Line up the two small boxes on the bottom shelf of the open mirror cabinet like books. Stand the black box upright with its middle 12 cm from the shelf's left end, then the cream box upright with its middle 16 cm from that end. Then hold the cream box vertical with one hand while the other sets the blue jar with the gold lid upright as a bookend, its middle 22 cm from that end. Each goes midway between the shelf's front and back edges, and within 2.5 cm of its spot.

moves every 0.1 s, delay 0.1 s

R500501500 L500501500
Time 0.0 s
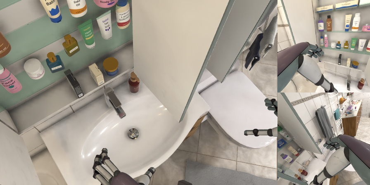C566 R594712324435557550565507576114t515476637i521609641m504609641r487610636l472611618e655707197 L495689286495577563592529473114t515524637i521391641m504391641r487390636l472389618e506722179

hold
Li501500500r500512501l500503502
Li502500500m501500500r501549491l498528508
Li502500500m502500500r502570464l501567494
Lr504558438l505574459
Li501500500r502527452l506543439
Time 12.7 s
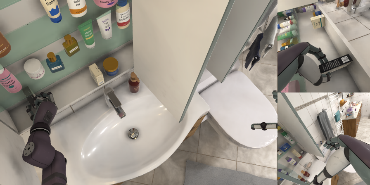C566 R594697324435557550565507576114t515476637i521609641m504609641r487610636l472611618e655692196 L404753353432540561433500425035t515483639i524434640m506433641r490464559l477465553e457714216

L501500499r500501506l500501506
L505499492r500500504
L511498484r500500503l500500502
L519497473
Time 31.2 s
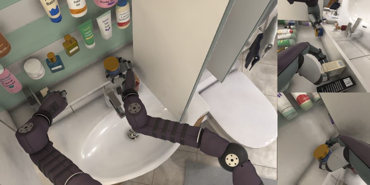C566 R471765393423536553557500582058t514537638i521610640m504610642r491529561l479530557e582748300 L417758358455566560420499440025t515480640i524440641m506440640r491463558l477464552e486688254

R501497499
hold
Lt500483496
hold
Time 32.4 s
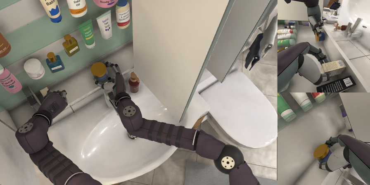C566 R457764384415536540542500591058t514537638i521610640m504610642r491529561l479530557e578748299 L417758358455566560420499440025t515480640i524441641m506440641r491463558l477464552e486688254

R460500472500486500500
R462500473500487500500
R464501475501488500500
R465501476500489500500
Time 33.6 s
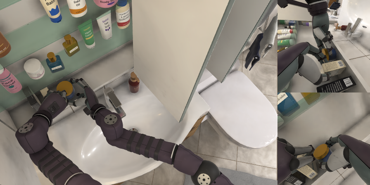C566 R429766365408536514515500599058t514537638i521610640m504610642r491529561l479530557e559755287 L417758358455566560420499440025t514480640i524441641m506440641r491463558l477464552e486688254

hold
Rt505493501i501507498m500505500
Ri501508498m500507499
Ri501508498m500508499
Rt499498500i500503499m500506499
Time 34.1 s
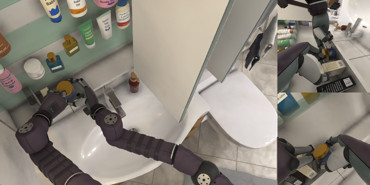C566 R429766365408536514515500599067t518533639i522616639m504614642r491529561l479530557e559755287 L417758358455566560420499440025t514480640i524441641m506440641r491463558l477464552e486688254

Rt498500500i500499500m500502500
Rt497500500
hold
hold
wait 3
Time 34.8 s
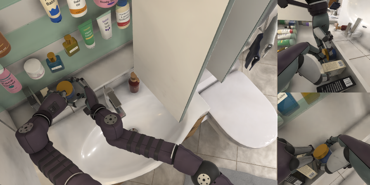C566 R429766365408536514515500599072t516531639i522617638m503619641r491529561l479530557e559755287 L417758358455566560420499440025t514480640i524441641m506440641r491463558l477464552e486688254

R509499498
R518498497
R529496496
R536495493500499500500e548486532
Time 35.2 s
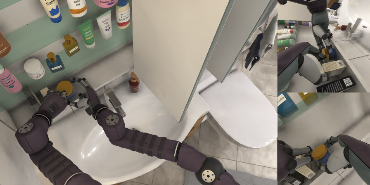C566 R432766364408536515515500599072t516531639i522617638m503619641r491529561l479530557e562753290 L417758358455566560420499440025t514480640i524441641m506440641r491463558l477464552e486688254

R544492489e558493534
R550486485e563497533
R552482482e563497528
R550481481e558499522
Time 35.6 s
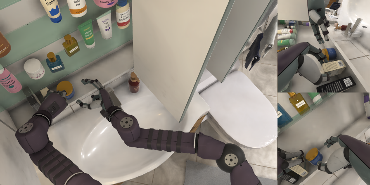C566 R446763361408536514515500599072t516531639i522617638m503619641r491529561l479530557e580750300 L417758358455566560420499440025t514480640i524441641m506440641r491463558l477464552e486688254

R542484484e547499515
R532488488
R519493492
hold
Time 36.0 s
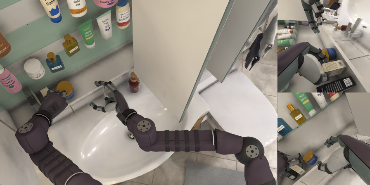C566 R459758356408536514515499599072t516531639i522617638m503619641r491529561l479530557e597749306 L417758358455566560420499440025t514480640i524441641m506440641r491463558l477464552e486688255

hold
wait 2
Lt500492498i499504498m500504498
Lt501500500i500501500m500501500
Lt500502500i500498500m500498500
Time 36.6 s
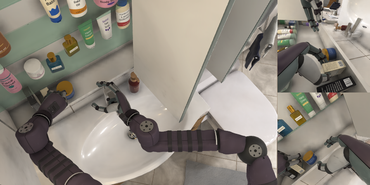C566 R460757356408536514514500599072t516531639i522617638m503619641r491529561l479530557e599748307 L417758358455566560420499440026t514481640i523440641m506440641r491463558l477464552e486688255

Lt500503500i500496500m500496500
Lt500507500i500489500m500490500r500502503l500501503
Li500491500r500503507l501502505
Lt500502500i500495500m500495500r500504508l501502505
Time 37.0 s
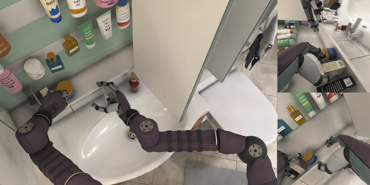C566 R460757356408536514514500599072t516531639i522617638m503619641r491529561l479530557e599748307 L417758358455566560420499440039t515486640i524432641m506432641r491465559l477465554e486688255

Lr500501507l500501505
L504499495t500498500r500501505l500502505
L509496487l500502504
L517493476r500501502l501501503e495498453
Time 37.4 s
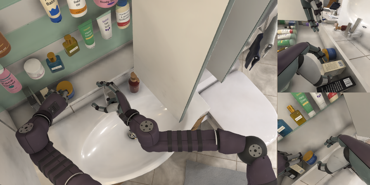C566 R460757356408536514514500599072t516531639i522617638m503619641r491529561l479530557e599748307 L418758358455566560420499440042t515487640i524430641m506430641r491468568l477468561e486688254

L524490464r500500501e495501433
L530489455r500500501l500500501
L534488449
L533489451
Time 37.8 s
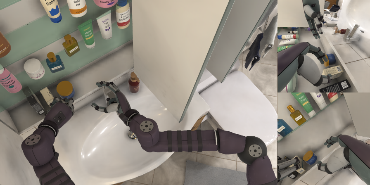C566 R460757356408536514514500599072t516531639i522617638m503619641r491529561l479530557e599748307 L425755346455566560420499440042t515486640i524430641m506430641r491468570l478468563e484688235

L528491460
L519494473
L511497486
hold
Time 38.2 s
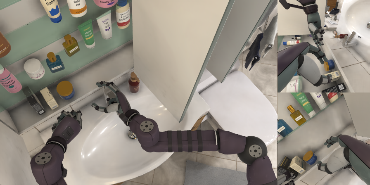C566 R460757356408536514514500599072t516531639i522617638m503619641r491529561l479530557e599748307 L433752334454566560420499440042t515486640i524430641m506430641r491468570l478468563e489690216

L502500498
hold
hold
hold
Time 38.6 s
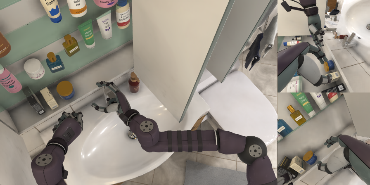C566 R460757356408536514514500599072t516531639i522617638m503619641r491529561l479530557e599748307 L434752333455566560420499440042t515486640i524430641m506430641r491468570l478468563e490690214

hold
hold
hold
hold
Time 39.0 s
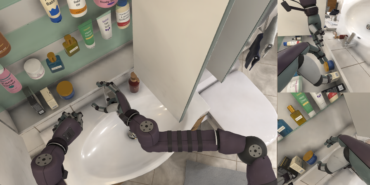C566 R460757356408536514514500599072t516531639i522617638m503619641r491529561l479530557e599748307 L434752333455566560420499440042t515486640i524430641m506430641r491468570l478468563e490690215

done
